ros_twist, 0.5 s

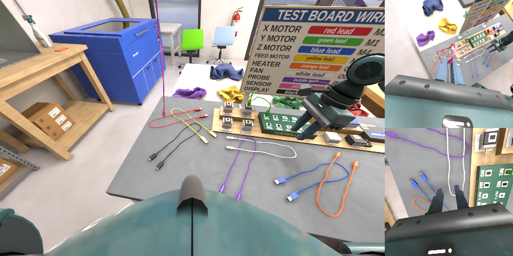R 394 -349 142, -1 17 -99, 100 -1 -1, 28. L 515 131 538, 42 -48 -77, -76 -65 -1, 11. Base. Head 0 47. Camera 109 0 469, 68 0 -73, 0 -100 0

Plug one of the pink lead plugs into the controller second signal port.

right_twist: {linear: {x: 0.000, y: -0.001, z: 0.000}, angular: {x: -0.04, y: 0.00, z: 0.00}}
right_gripper: {position: 0.028}
left_twist: {linear: {x: -0.199, y: -0.226, z: 0.046}, angular: {x: -0.72, y: -0.39, z: -0.77}}
left_gripper: {position: 0.000}
cmd_vel: {linear: {x: 0.000, y: 0.000}, angular: {z: 0.000}}
head: {pan: 0.00, tilt: 0.00}
